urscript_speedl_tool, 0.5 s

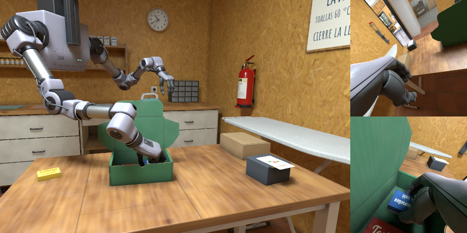R -92 335 810, -3 94 35, 97 -5 24, 46, tips 15 14 125, 23 76 126, 5 75 126, -12 43 56, -28 40 50. L -54 87 1335, 4 100 -4, -72 5 69, 35, tips 15 -22 124, 23 -72 125, 5 -72 125, -11 -40 66, -27 -38 59. Base. Camera 380, 0 17 98, 100 -2 0

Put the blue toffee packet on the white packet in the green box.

speedl(in_tool([0.000, 0.000, 0.000, 0.00, 0.00, 0.00]), a=5) # right
rq_move(106) # right
set_thumb([-0.001, -0.016, 0.000]) # right
set_index([0.001, 0.015, 0.001]) # right
set_middle([0.000, 0.016, 0.001]) # right
set_ring([0.000, -0.001, 0.003]) # right
set_little([0.000, 0.000, 0.003]) # right
speedl(in_tool([0.000, 0.000, 0.000, 0.00, 0.00, 0.00]), a=5) # left
rq_move(162) # left
set_thumb([0.000, 0.000, 0.000]) # left
set_index([0.000, 0.000, 0.000]) # left
set_middle([0.000, 0.000, 0.000]) # left
set_ring([0.000, 0.000, 0.000]) # left
set_little([0.000, 0.000, 0.000]) # left
set_base([0.000, 0.000, 0.000])
